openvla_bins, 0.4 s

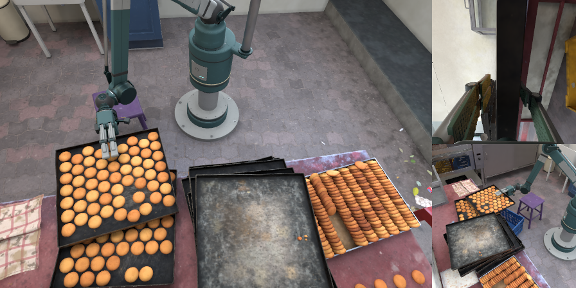R -434 55 1042, 31 84 -44, -9 49 87, 70. Camera 991, 7 -51 -86

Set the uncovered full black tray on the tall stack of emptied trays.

130 136 124 124 129 128 47
